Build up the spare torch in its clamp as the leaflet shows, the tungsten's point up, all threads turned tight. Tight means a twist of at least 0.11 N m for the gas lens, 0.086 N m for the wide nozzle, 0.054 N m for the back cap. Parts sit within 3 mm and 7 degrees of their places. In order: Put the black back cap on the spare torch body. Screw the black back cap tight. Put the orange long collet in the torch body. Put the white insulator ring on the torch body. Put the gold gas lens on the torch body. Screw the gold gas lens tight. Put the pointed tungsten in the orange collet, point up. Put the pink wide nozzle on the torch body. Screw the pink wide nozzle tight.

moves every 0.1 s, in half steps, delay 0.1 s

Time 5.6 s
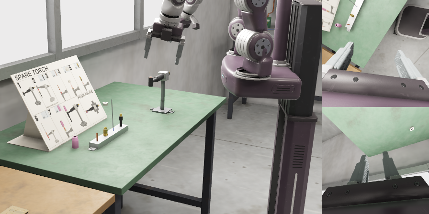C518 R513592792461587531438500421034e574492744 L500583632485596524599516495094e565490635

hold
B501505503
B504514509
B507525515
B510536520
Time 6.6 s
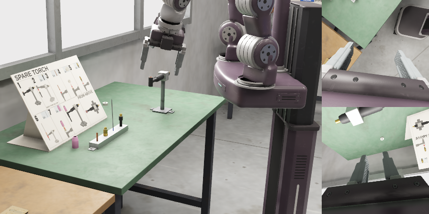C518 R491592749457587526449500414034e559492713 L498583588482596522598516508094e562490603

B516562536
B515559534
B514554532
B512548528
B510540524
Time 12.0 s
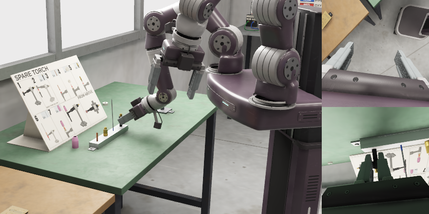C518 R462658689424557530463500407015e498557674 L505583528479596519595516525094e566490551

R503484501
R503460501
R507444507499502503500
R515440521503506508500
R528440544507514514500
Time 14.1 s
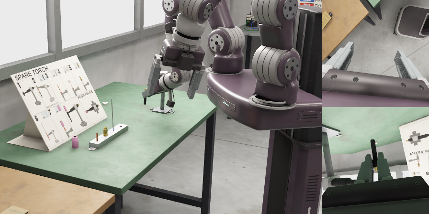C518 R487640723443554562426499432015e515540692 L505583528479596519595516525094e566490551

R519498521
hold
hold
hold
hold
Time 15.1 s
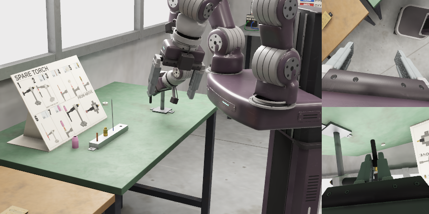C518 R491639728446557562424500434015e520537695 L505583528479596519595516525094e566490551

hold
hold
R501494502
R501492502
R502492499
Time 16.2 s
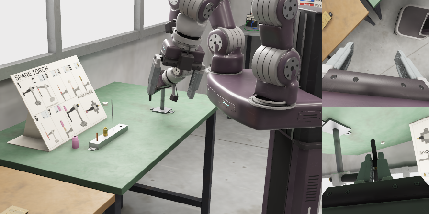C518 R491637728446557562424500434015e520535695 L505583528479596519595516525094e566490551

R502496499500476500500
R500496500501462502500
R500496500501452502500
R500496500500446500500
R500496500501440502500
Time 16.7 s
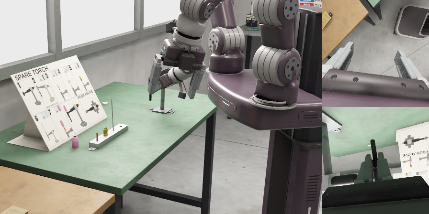C518 R491637728428557540451499413015e531535703 L506583528479596519595516525094e566490551

R500496500501438502500
R500496500503440501500
R500496500503446501500
R500496500503450501500
R500496500501462502500
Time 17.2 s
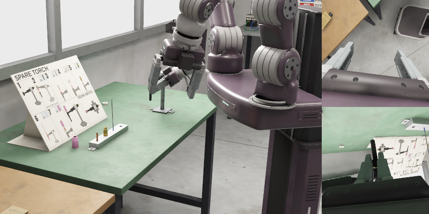C518 R491637728418558494507500400015e543536714 L505583528479596519595516525094e566490551

R500498500501474502500
R500500500501486502500
hold
R500502500
hold
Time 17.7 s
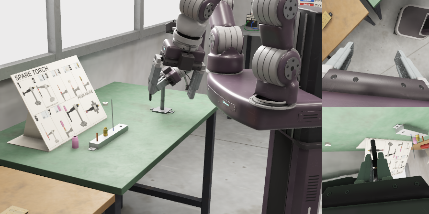C518 R491637728420557480525500403015e543539718 L506583528479596519595516525094e566490551

hold
R500502500502516499510
R499502498500534500500
R499500498500550500500
R498498497499566498500
R499498496499582498500
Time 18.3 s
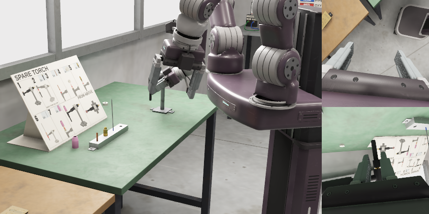C518 R491637729418556504495500400025e543537714 L505583529479596519595516525094e566490551

R501500497500594500500
R503502498501596497500
R503502498501596497500
R504500499502596499500
R503498498502596499500
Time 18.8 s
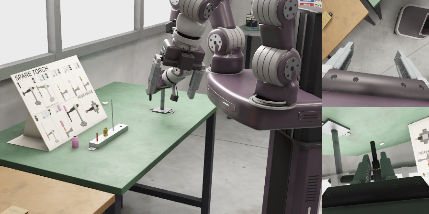C518 R491638728451558565420499440025e521535695 L505583528479596519595516525094e566490551

R502496499502598499500
R499496496503600501500
R498498494500600500500
R497500495498600501500
R498502497498600501500
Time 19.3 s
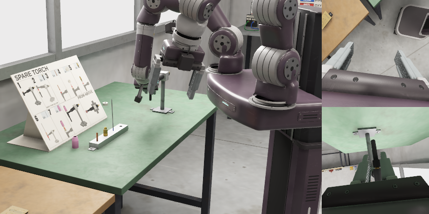C518 R491637728523557579404499529025e497537675 L505583528479596519595516525094e566490551

R499502498500600500500
R499502498498590501500
R502502499498578501500
R503500501500560500500
R503500501500542500500
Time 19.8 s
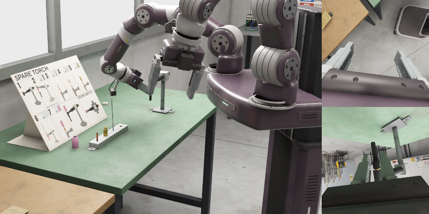C518 R491638728573558535458500591025e489552685 L505583528479596519595516525094e566490551

R503498501500524500500
hold
hold
hold
hold
hold
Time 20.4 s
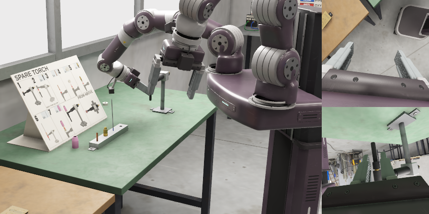C518 R491638728578558523471500596025e489558689 L505583528479596519595516525094e566490551

R504498499
hold
hold
R502496499500488500486
R502496499500472500500
R502496499501454502500
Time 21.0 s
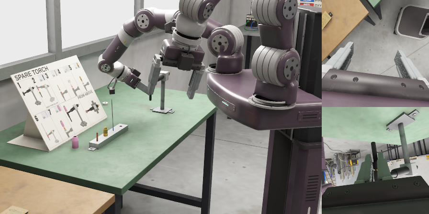C518 R491638728576558528465500594015e489557689 L505583528479596519595516525094e566490551

R502496499500442500500
R502496499502432499500
R502496499502428499500
R502494499501426497500
R502494499501426497500
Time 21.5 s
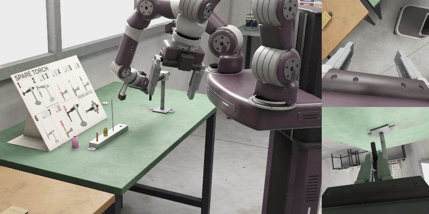C518 R491638728544558569416499555015e491543678 L505584528479596519595516525094e566490551

R503494501501428497500
R503494501499428498500
R503494501500428500500
R504494502502428499500
R504494502502428499500
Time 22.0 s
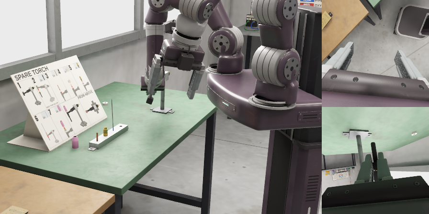C518 R491638728486558581401499484015e502536677 L505583528479596519595516525094e566490551

R504494502500428500500
R503494501500428500500
R503494501503428501500
R501494502502426503500
R501494502502426503500
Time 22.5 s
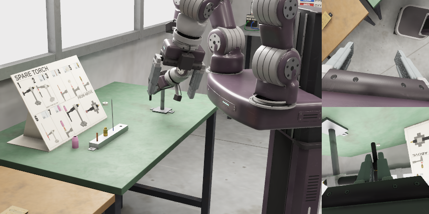C518 R491638728436558551438499422015e524536698 L506583528479596519595516525094e566490551

R501492502504426502500
R501492502503428501500
R503494501503434501500
R503494501504440502500
R503494501504454502500
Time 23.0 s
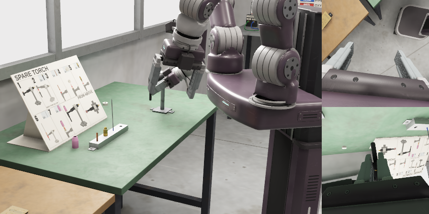C518 R492638728419558496504499400015e543537713 L505583529479596519595516525094e566490551

R503494501501468502500
R503494501501484502500
hold
hold
hold
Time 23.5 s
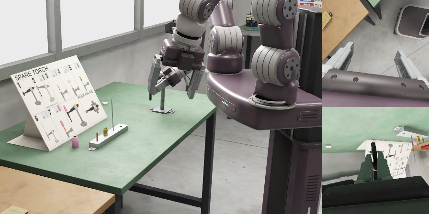C518 R492638728421558480524500403015e543539717 L505583528479596519595516525094e566490550

R503494501501514502511
R502494499501532502500
R501494497499552503500
R501498497498568501500
R498500497500582500500
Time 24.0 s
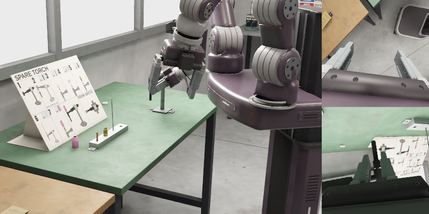C518 R491637729418556505494500400026e543537714 L506583528479596519595516525094e566490551

R498500497500592500500
R503502498499596498500
R506502498501596497500e373500405
R504498499502596496500
R503498498502596499500
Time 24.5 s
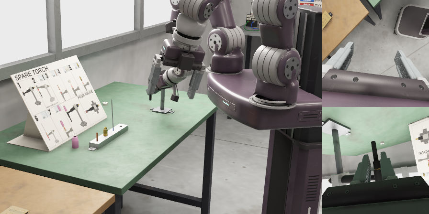C518 R491637729451557565420500440026e521536696 L505583528479596519595516525094e566490551

R501496497503598501500
R499496496502600499500
R498498494500602500500
R498500494498602501500
R498502497498600501500
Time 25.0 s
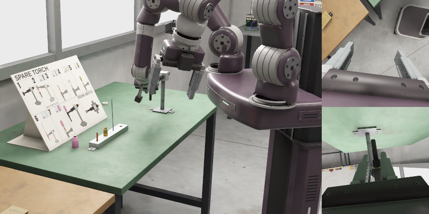C518 R492637729516556581402499520026e497537675 L505584528479596519595516525094e566490551

R499502498500598500500
R501502497498590501500
R501502497498578501500
R502500499500560500500
R503498501500544500500
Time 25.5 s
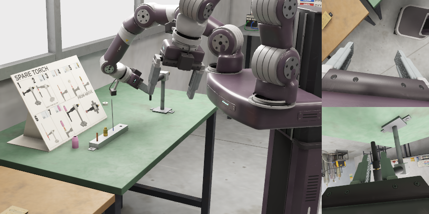C518 R491637728574558535457500590026e489552685 L505583528479596519595516525094e566490551

R503498501500526500500
hold
R503498498
hold
R502496499501498502485
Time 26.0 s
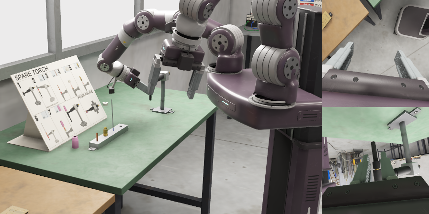C518 R491638728578558522472500596026e489558689 L505583528479596519595516525094e566490551

R503498501501488502500
R503498501502476499500
R502496499502460499500
R502496496500444500500
R500496500500432500500
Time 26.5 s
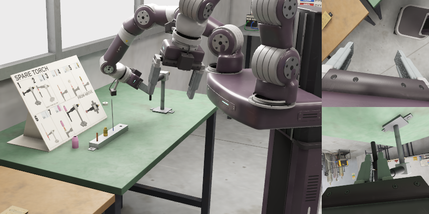C518 R491638728573557537455500589015e489553685 L505583528479596519595516525094e566490551

R500496500500428500500
R500494500500426500500
R502494499502424499500
R502494499502426499500
R502494499501428497500
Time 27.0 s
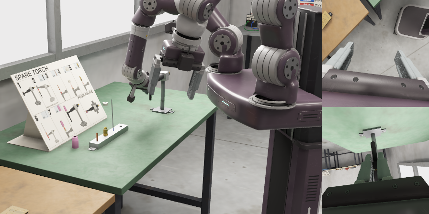C518 R491638728524557579405499530015e494539676 L505584528479596519595516525094e566490551

R503494501501430497500
R504494499502428499500
R504494499502428499500
R504496499500428500500
R503496501500428500500
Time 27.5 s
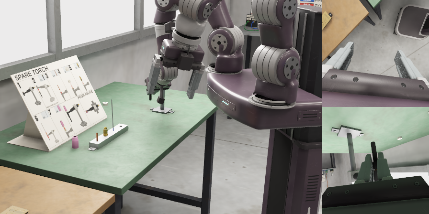C518 R491638728466557575409500458015e508536683 L505583529479596519595516525094e566490550

R503496501502428499500
R503496501502426499500
R503494501501426502500
R503494501501426502500
R503494501503428501500
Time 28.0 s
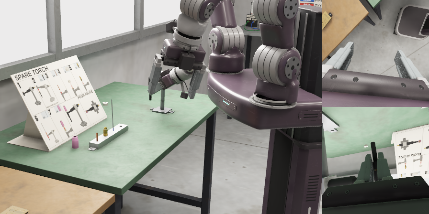C518 R491638728424557531461499408015e534536705 L506583528479596519595516525094e566490550

R503494501504432502500
R503494501504438502500
R503494501503450501500
R503494501503466501500
R503494501501482502500
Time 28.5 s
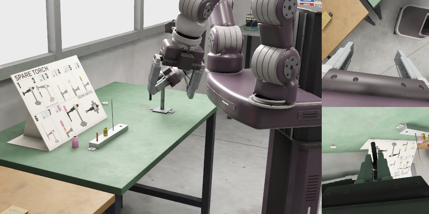C518 R491638728420558484520500402014e543538716 L505583528479596519595516525094e566490550

R503494501501494502500
hold
hold
R503494501501516502511
R503494501501534502500
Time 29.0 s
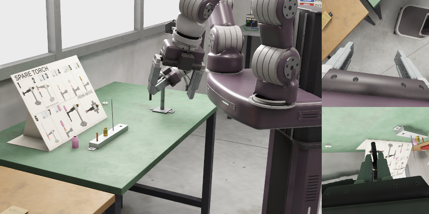C518 R491638728421558481523501403014e543539717 L505583528479596519595516525094e566490550

R503496498499550503500
R501498497498566501500
R498498497500582500500
R498500497500594500500
R501502497499596498500
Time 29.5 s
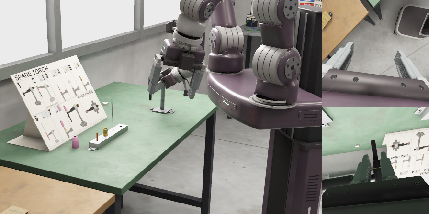C518 R491637729423556531463500407025e539536709 L506583528479596519595516525094e566490551

R503502498501596497500
R504500499503596498500
R504496499504596499500
R502494499503598501500
R499496496501600502500
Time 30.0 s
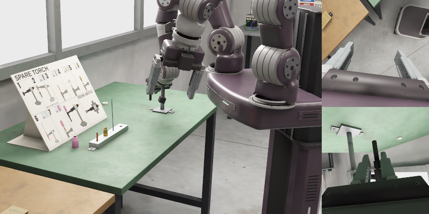C518 R492637729470557577407500463025e510536684 L505583528479596519595516525094e566490551

R498500494500600500500
R497500495498600501500
R498500497499600503500
R498502497498600501500
R501502497498590501500
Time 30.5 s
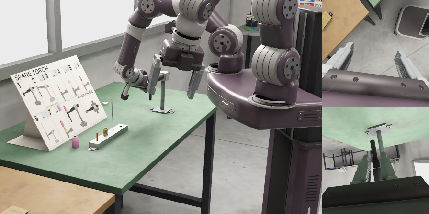C518 R491637728551557565422498562025e492542677 L505583528479596519595516525094e566490551

R502502499498578501500
R502500499500560500500
R502498499500542500500
R503498501500524500500
hold
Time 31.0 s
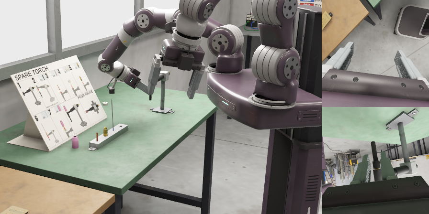C518 R491637728578558525470500595025e489556688 L505583528479596519595516525094e566490551

hold
R502498499501486502485
R502498499501472502500
R502496499502456499500
R502496499502442499500
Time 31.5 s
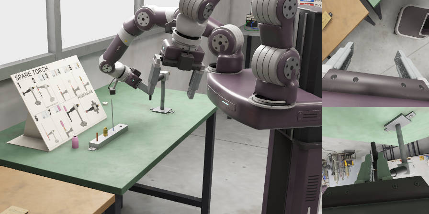C518 R491638728574558535458499591015e489554687 L505583528479596519595516525094e566490551

R502496499500432500500
R500494500500426500500
R500494500502426499500
R502494499501426497500
R503494501501426497500
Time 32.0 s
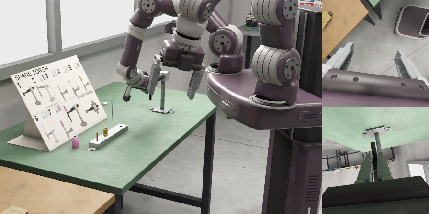C518 R491638728539557572413498549015e493541676 L505584528479596519595516525094e566490551

R503494501501428497500
R503494501502428499500
R503494501502428499500
R504494502502428499500
R504496502502428499500
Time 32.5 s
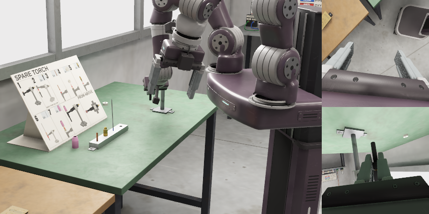C518 R491638728474557578405500469015e505536680 L505583528479596519595516525094e566490551

R503496501500428500500
R503496501500428500500
R501494502503428501500
R501494502503426501500
R500494500503426501500
